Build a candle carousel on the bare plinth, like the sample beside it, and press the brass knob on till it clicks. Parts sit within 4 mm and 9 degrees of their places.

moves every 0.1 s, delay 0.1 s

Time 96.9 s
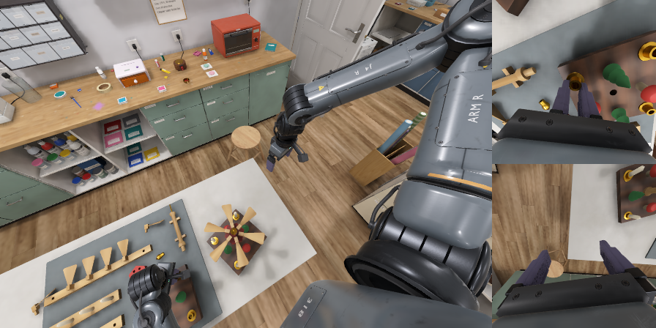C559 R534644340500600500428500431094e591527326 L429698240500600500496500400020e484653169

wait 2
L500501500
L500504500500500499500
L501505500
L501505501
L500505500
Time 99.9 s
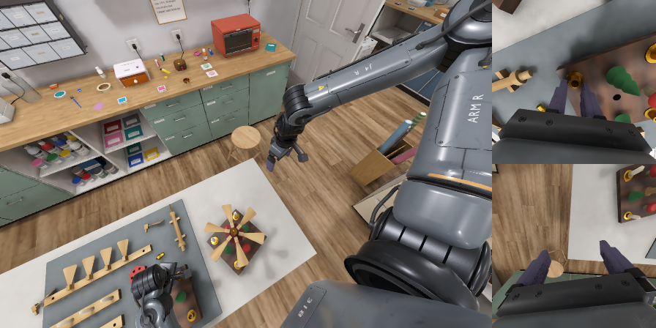C559 R534644340500600500428500431094e591527326 L430702240500600500496500400028e484653168

L495464498499500501500
L476471493499500506500
L458481487500500510500
L450489483501500511500
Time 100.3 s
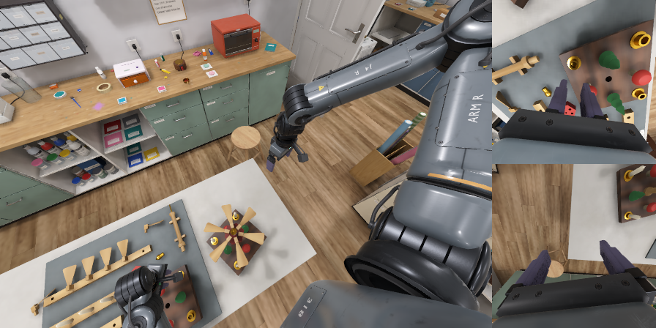C558 R534644340500600500428500431094e591527326 L423688238494600500496500400028e482653170

L450493483501500511500
L450496484500500510500
L449497483500500510500
L449497483500500510500
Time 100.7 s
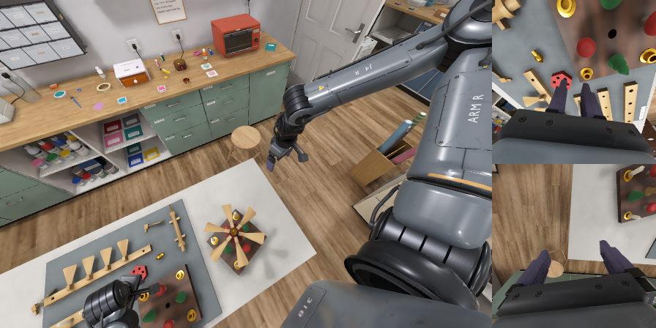C559 R534644340500600500428500431094e591527326 L400685231479598501497500400028e472653166

L451497483500500510500
L454498484501500510500
L459498486501500509500
L470499490500500507500
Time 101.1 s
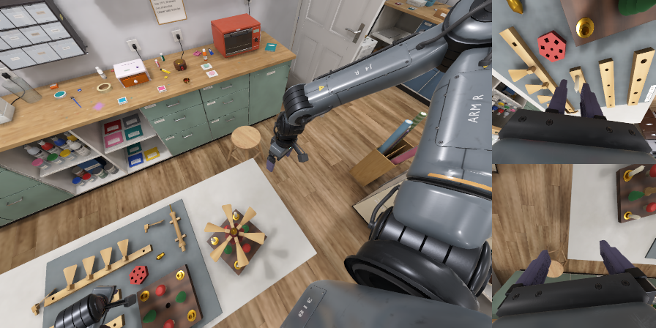C559 R534644340500600500428500431094e591527326 L379684224465594502496500400028e462651161

L480499494500500506500
L490500497
L495501498500500502500
hold
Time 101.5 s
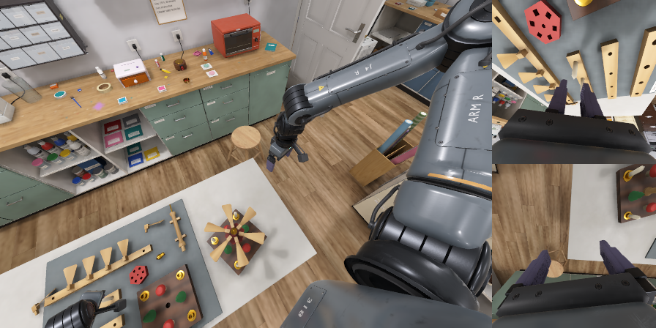C559 R534644340500600500428500431094e591527326 L371684221458591502496500400028e457650157

hold
hold
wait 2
L498508500
L496516500500499500500
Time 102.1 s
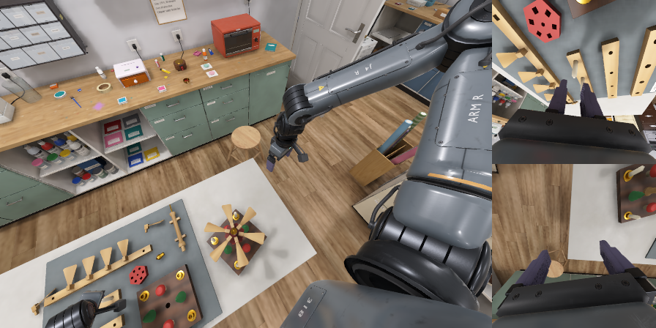C559 R534644340500600500428500431094e591527326 L371684221458591502496500400028e456649156

L494522500
L492525501
L493525501
L494521500e492497498
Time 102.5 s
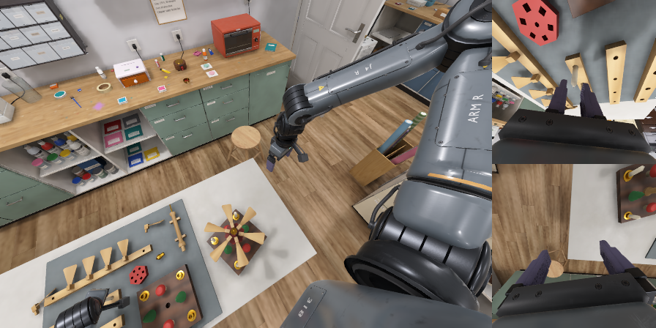C559 R534644340500600500428500431094e591527326 L368693221458591501497500400028e453648155

L495516500e493497499
L496511500e495498500
L498507500e498499500
L500504500e499500501
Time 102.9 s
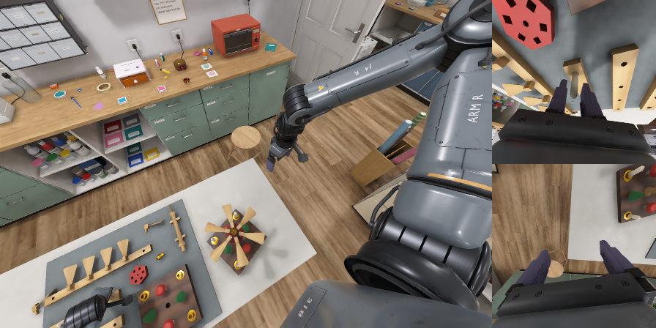C559 R534644340500600500428500431094e591527326 L366701221457591501497500400028e450647154

L500502500e500500501
Le500500501
hold
L500500500500500500472
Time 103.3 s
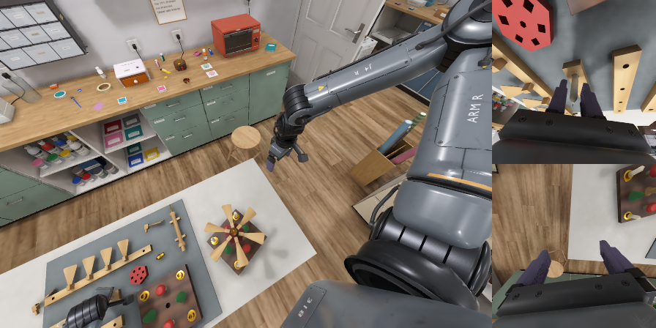C559 R534644340500600500428500431094e591527326 L366702221457591501497500400028e450647154

hold
hold
hold
hold
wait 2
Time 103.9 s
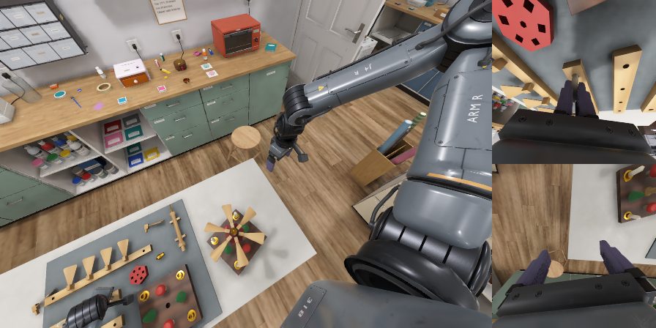C559 R534644340500600500428500431094e591527326 L366702221457591501497500400012e450647154

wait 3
L500491500
L500481500
L501472500
L503467500
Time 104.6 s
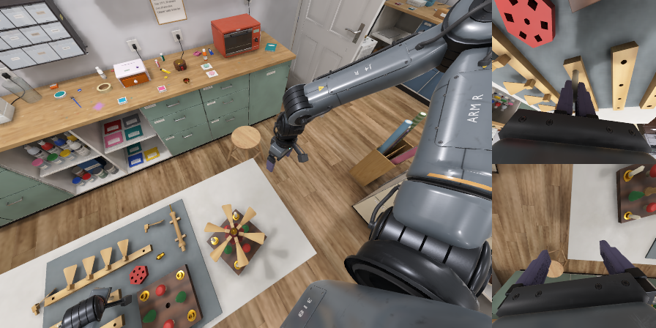C559 R534644340500600500428500431094e591527326 L366698221457590501497500400012e451647155

L516467502
L531470503
L542478503
L545485503
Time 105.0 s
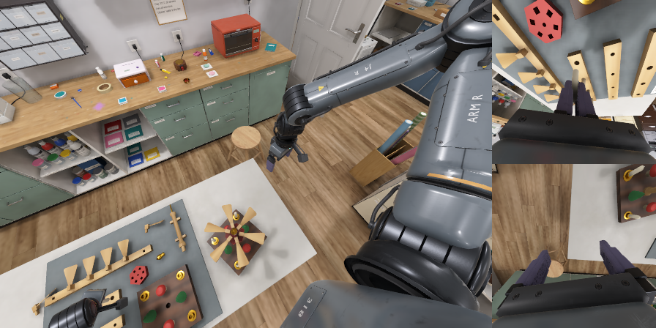C559 R534644340500600500428500431094e591527326 L373684222457590501497500400012e456649155

L546491503e513499481
L546496503e509497480
L536505503500501499500e502494480
L523513502e496493483
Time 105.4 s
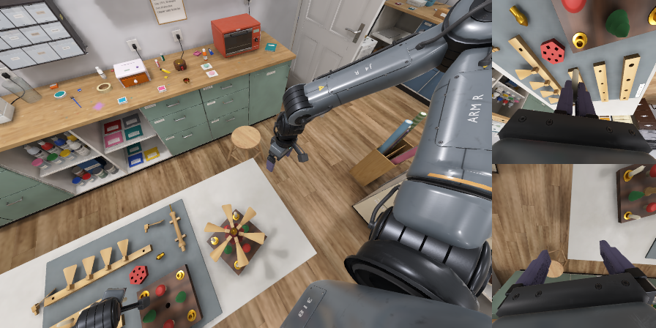C559 R534644340500600500428500431094e591527326 L393679223457590501497500400012e461648146

L510516501500500500500e494495489
L503515500
L500510500
L500506500
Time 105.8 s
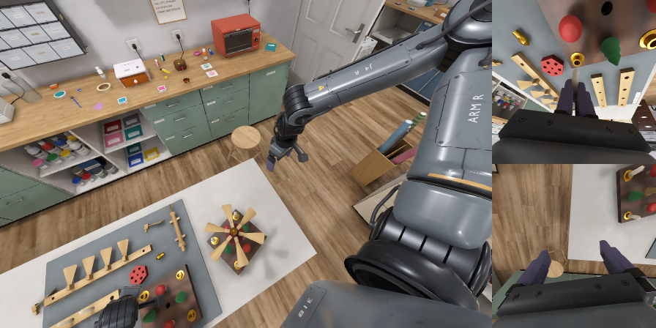C559 R534644340500600500428500431094e591527326 L399685224457590501497500400012e458645141

hold
hold
hold
hold
hold
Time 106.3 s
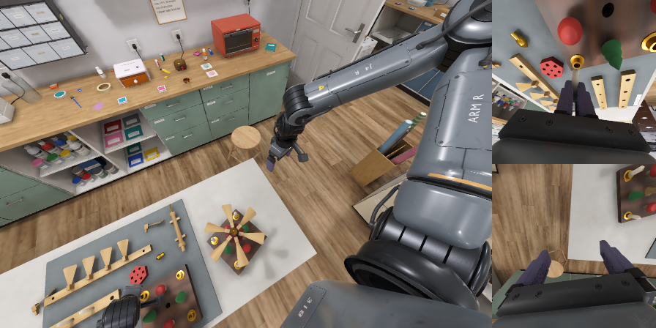C559 R534644340500600500428500431094e591527326 L399686224458591501497500400012e458645140

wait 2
L500501500
L500503500
L501505499
L501506499
L501506499500500499500
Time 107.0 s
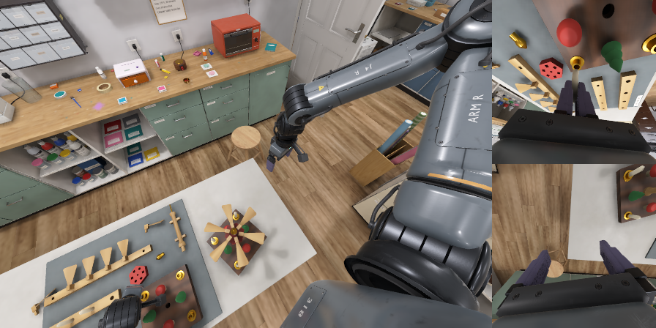C559 R534644340500600500428500431094e591527326 L400688223458591501497500400012e457645140

L500505500
L500506500
L500506500
L500505499
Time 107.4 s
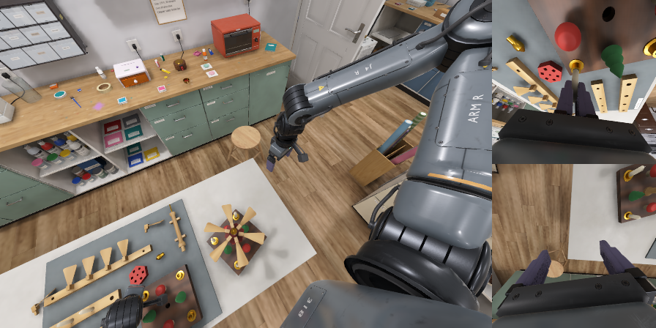C559 R534644340500600500428500431094e591527326 L400690223458591501497500400012e457645139

L500505500
L500506500
L500506501
L500505500
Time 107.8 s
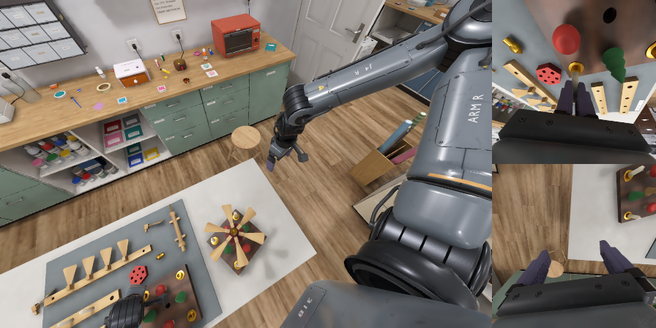C559 R534644340500600500428500431094e591527326 L400692223458591501497500400012e456644139

L500504500
L500503500
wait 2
L500501500500500500510
L500501500500500500509
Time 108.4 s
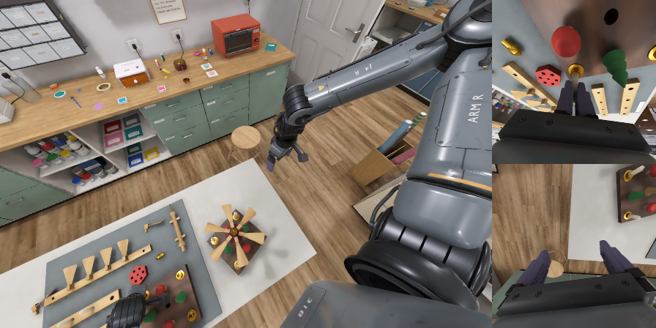C559 R534644340500600500428500431094e591527326 L400694223458591501497500400012e455644138

hold
hold
L501497500
L503490500
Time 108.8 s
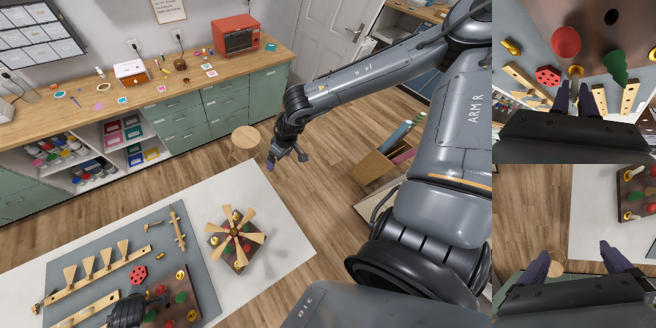C559 R534644340500600500428500431094e591527326 L400694223458591501497500400021e455644138

L506481500
L509471500
L504468498500500502506
L483477494500500508500
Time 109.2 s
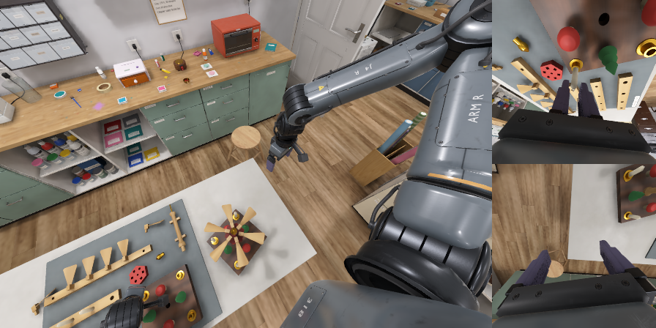C559 R534644340500600500428500431094e591527326 L402686223458591502497500400021e459645139

L463489491500500513500
L451497488500500514500
L450501489501500513500
L451504489501500512500
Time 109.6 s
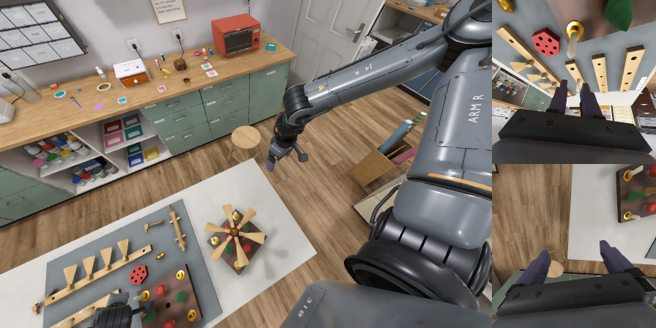C559 R534644340500600500428500431094e591527326 L386680219442581502497500400027e444636132

L452506489500500512500
L456509490500500511500
L464510491501500510500
L476509493501500508500
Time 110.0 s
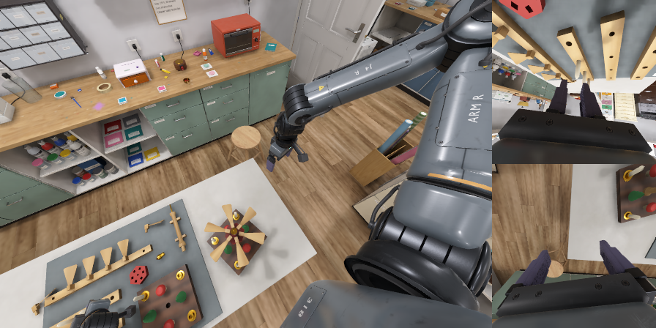C559 R534644340500600500428500431094e591527326 L368682215430571502497500400027e423618129

L485507495500500506500
L493505498
L498503500500501501500
hold
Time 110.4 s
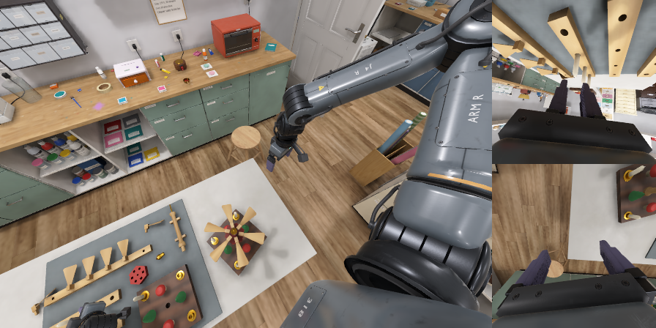C559 R534644340500600500428500431094e591527326 L360686213424564502497500400027e416612131

L500500500
hold
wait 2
L495507500
L490515500
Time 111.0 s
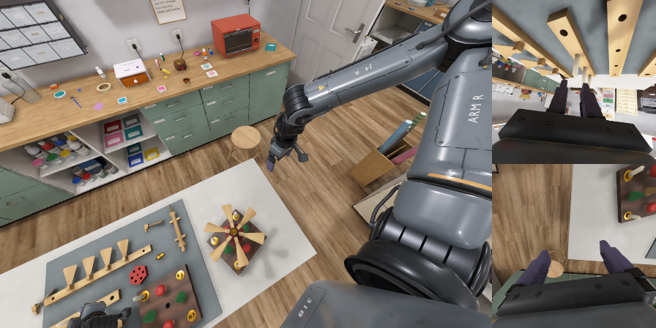C559 R534644340500600500428500431094e591527326 L359686213423564503496500400027e416612131

L488520501500499500500e500508510
L486522501
L486521501
L488519500
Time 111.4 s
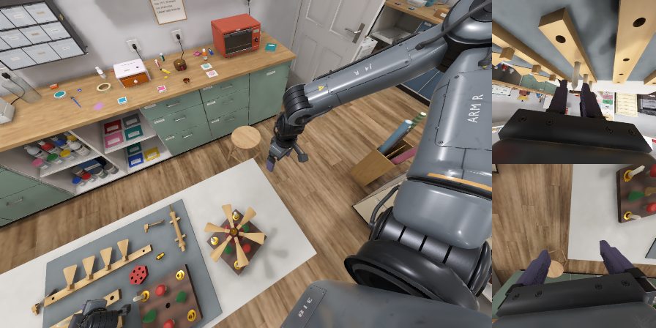C559 R534644340500600500428500431094e591527326 L353695213423564502498500400027e416616135

L491515500
L493510500
L496506500
L498503499
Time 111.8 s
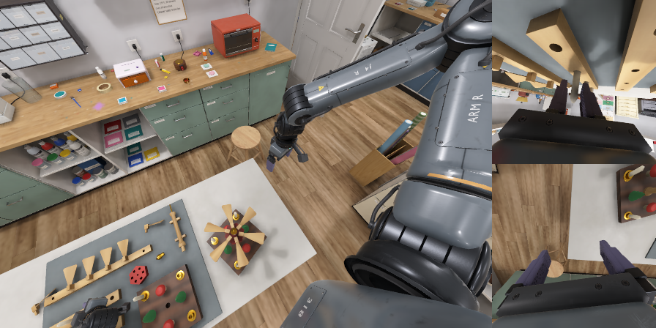C559 R534644340500600500428500431094e591527326 L350701214423564502497500400027e417619139

L499501500
hold
L500500500
L500500500500500500473
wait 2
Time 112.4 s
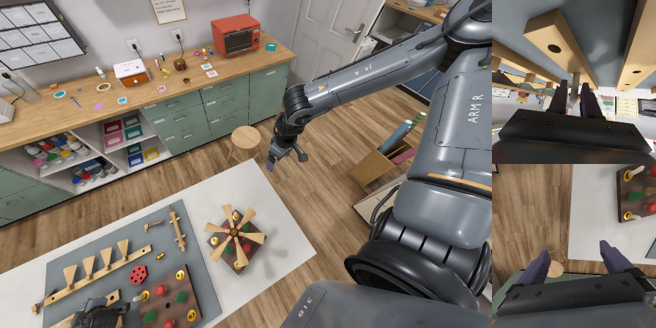C559 R534644340500600500428500431094e591527326 L349702213423564502497500400027e417620139

hold
hold
hold
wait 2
L500491500
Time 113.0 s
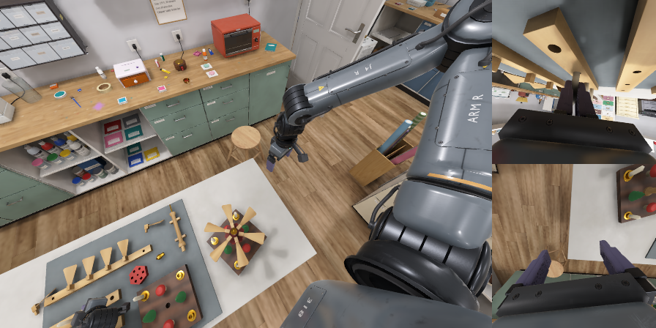C559 R534644340500600500428500431094e591527326 L349702213423564502497500400012e417620139

L501481500
L502471499500501500500
L506466498500503500500e495481482
L518470494500508500500e495471475
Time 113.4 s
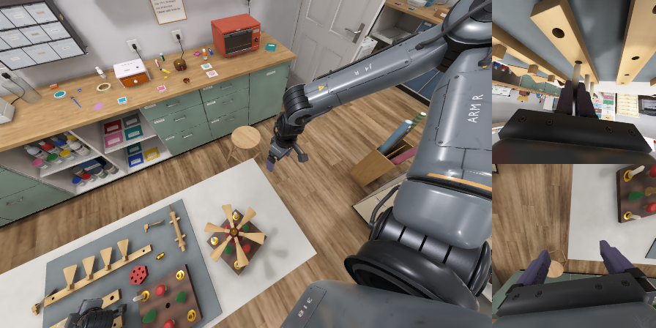C559 R534644340500600500428500431094e591527326 L350694213423564503497500400012e416616136

L532477491500514500500
L543484487500516500500
L546488486500516500500
L547490486500515500500
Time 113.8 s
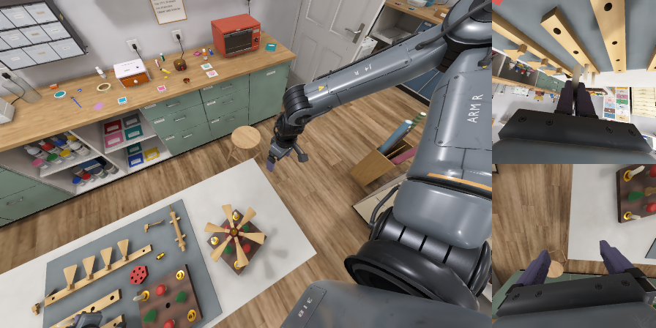C559 R534644340500600500428500431094e591527326 L363683209425564516479500402012e414601124

L547493486500514500500
L547495486500514500500
L548496485500514501500
L548497485500514501500
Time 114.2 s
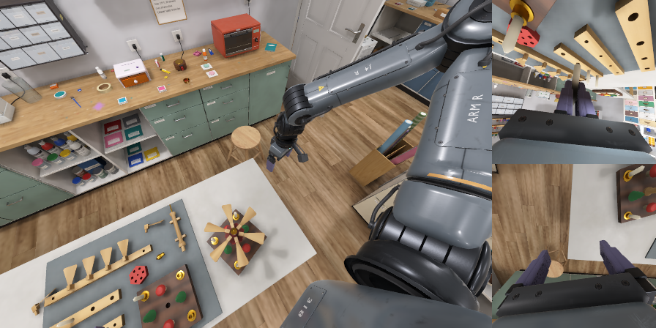C559 R534644340500600500428500431094e591527326 L384679203431565532458500409012e415590117

L548498485500515500500
L547499486500516500500
L544501487501516501500
L535507490501513500500
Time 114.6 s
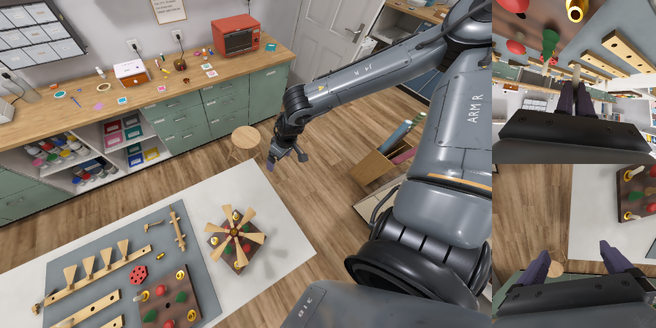C559 R534644340500600500428500431094e591527326 L405678196440565547438500422012e417585113

L524512493500510500500
L511515497
L503516499
L500511501
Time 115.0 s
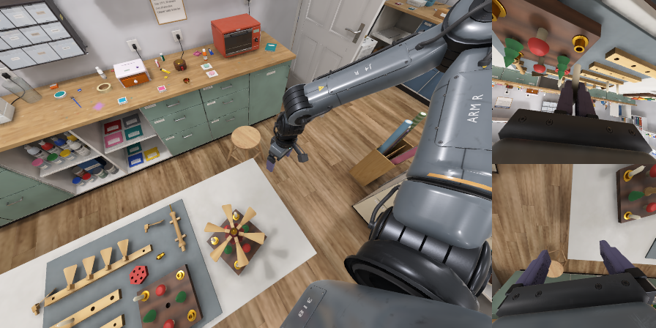C559 R534644340500600500428500431094e591527326 L416683193447564556427500432012e419587112

L499506500
hold
hold
L500500500500501500500
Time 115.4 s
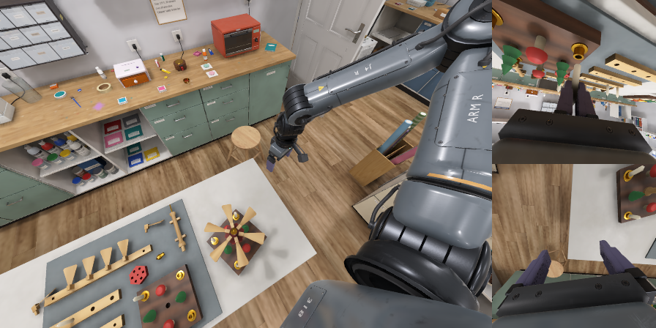C559 R534644340500600500428500431094e591527326 L416686193447564556427500431012e420590112

hold
L500500500
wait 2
L500501500
L500504500
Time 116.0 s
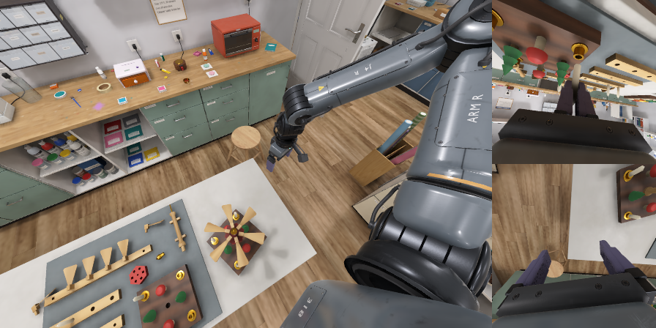C559 R534644340500600500428500431094e591527326 L416686193448564556427500432012e420589112

L501505500
L501505500
L501506500
L500506501
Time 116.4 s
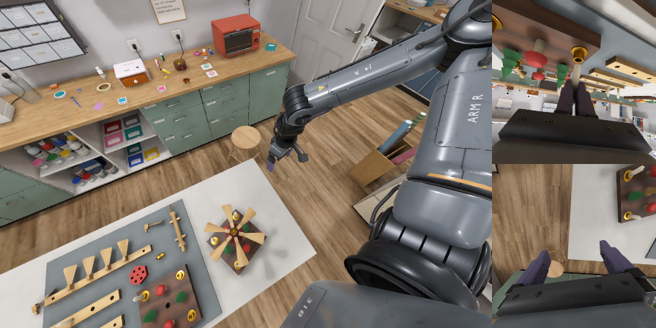C559 R534644340500600500428500431094e591527326 L416687193448564556427500432012e420591112

L500505501
L500505500
L500506500
L500506500
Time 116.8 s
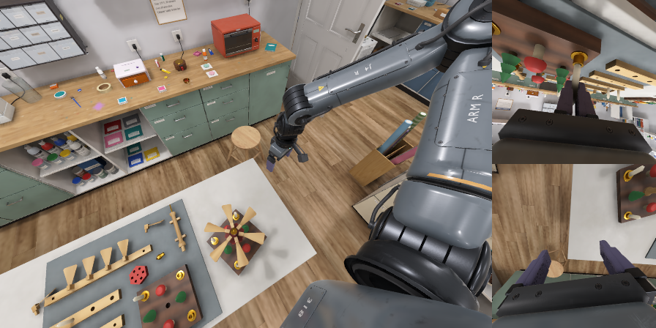C559 R534644340500600500428500431094e591527326 L416690193448564556427500432012e421593112

L500505500
L500505500
L500506500
L500506500
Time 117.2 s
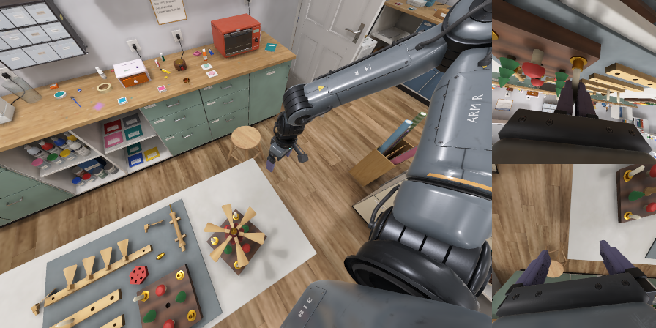C559 R534644340500600500428500431094e591527326 L416693193448564556427500432012e422595112

hold
L500502499
hold
hold
L500500500500500500500
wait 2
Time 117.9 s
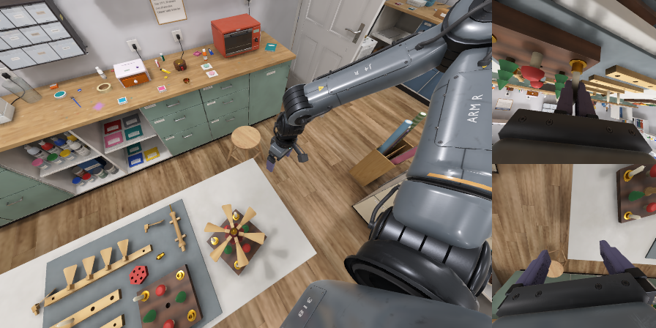C559 R534644340500600500428500431094e591527326 L416694193448564557427500432012e422596112

hold
L500500500500500500510
L500500500500500500509
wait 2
L501499499
L504493496499500500500
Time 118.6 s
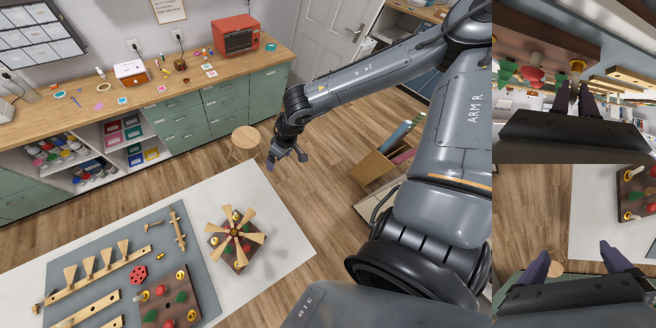C559 R534644340500600500428500431094e591527326 L416694193448564557427500432021e422596112

L508484491
L511473486499499499500
L508466485499498498506
L486471491497497496500
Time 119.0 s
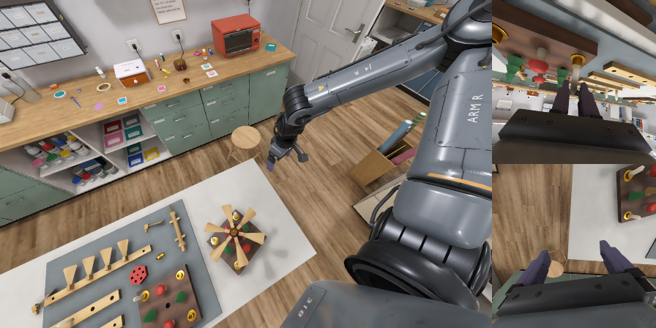C559 R534644340500600500428500431094e591527326 L420687190448565556427500432021e421590111

L462480500495495494500
L448487505495495494500
L446492505496496495500
L445495503496497496500
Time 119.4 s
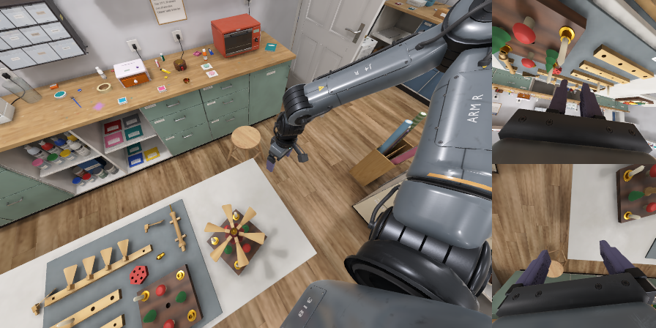C559 R534644340500600500428500431094e591527326 L407677188450572548431501427027e414570114

L445496503496497496500
L445498504497497495500
L446499504497497495500
L447500503496497496500
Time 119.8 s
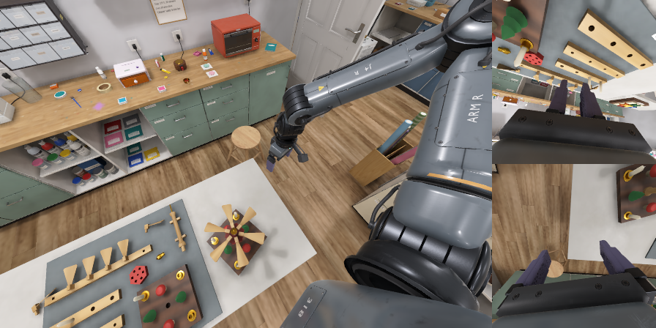C559 R534644340500600500428500431094e591527326 L382676190452577542435502424027e412558117

L447501503496497496500
L447503504497497496500
L446504504497497496500
L446505504496497496500
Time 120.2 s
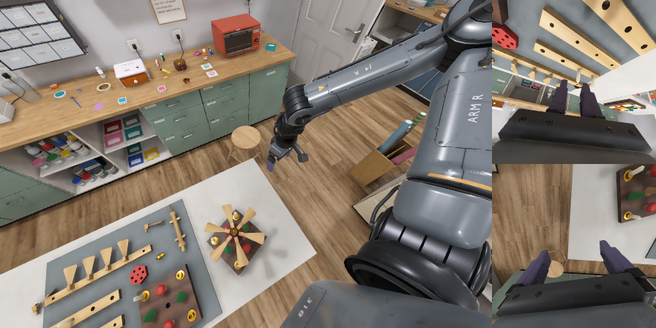C559 R534644340500600500428500431094e591527326 L358676192455582537439502421027e411566117

L447506503496496496500
L450509503495496495500
L455511503495496495500
L468512503496496495500
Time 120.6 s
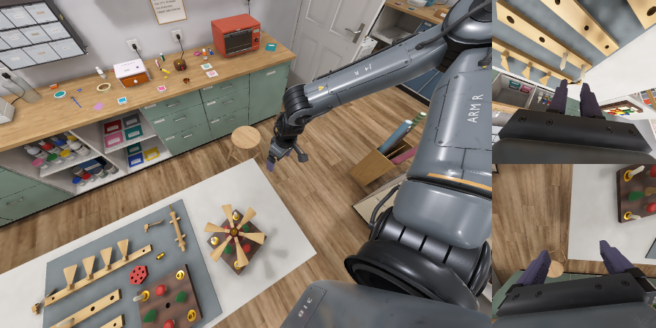C559 R534644340500600500428500431094e591527326 L334679194459586529443501418027e410588123

L481512501496497496500
L491508499496498498500
L496504499498499499500
hold
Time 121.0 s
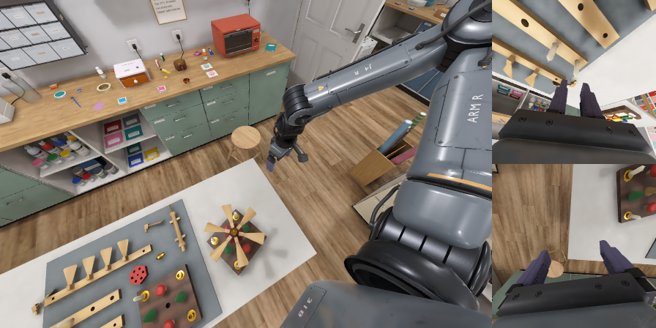C559 R534644340500600500428500431094e591527326 L325683195464590523447500415027e406599135

L500501500
hold
hold
hold
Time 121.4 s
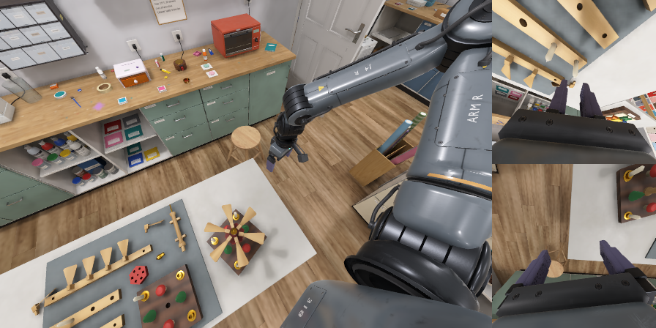C559 R534644340500600500428500431094e591527326 L324684195464590523447500415027e406599136

L498508501
L495517502
L495524503499499500500
L494526503
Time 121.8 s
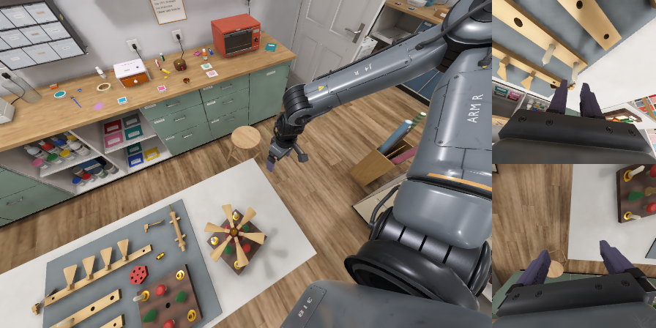C559 R534644340500600500428500431094e591527326 L323689195464591523447500415027e406601138

L494525504
L494522503500500500500
L495516502
L497511502
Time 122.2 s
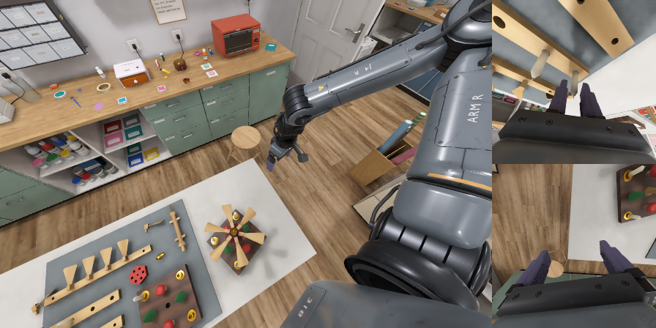C559 R534644340500600500428500431094e591527326 L320699197464591522448500415027e405607146

L498507501
L499505501
hold
hold
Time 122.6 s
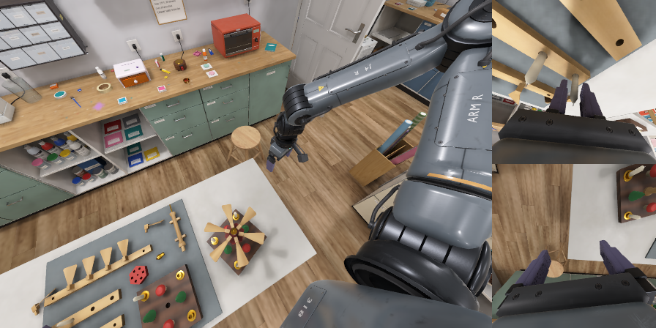C559 R534644340500600500428500431094e591527326 L320702197464591522448500415027e405609150

L500500499500500500473
hold
hold
hold
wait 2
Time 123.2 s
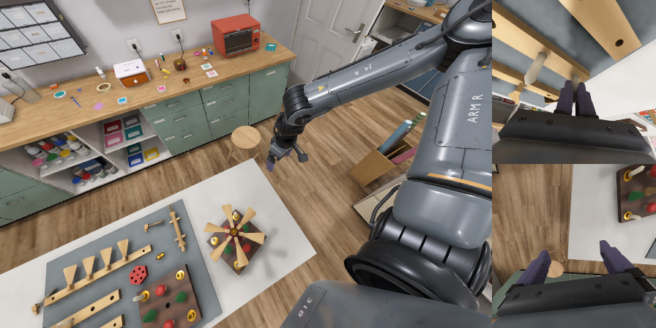C559 R534644340500600500428500431094e591527326 L320702197464591522448500415012e405609150

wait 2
L500490500
L500479500
L500469500500501500500
L503462502500503500500
